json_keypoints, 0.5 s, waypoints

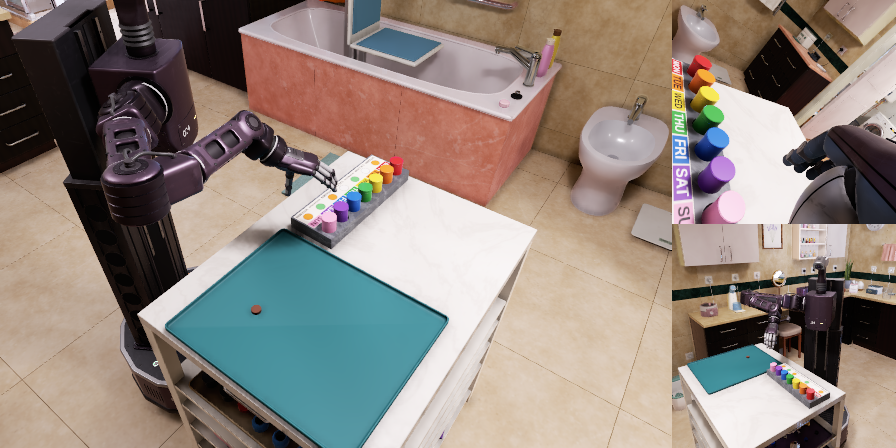R 433 -160 165, 18 4 -98, 96 21 18, 81, tips 12 -10 103, 17 86 105, 3 89 105, -10 90 102, -24 88 86. Base. Camera 559 -996 823, -6 74 -67, 100 9 1
{"arm": {"points": [412.4, -164.2, 283.4, 385.2, -170.7, 156.4, 481.7, -149.1, 174.4], "thumb": [12.5, -10.4, 103.2], "index": [17.5, 86.3, 105.1], "middle": [3.4, 89.4, 105.2], "ring": [-10.5, 90.2, 102.4], "little": [-23.7, 88.1, 85.6]}, "base": [0.0, 0.0, 0.000]}

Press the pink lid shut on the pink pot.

{"done": true}
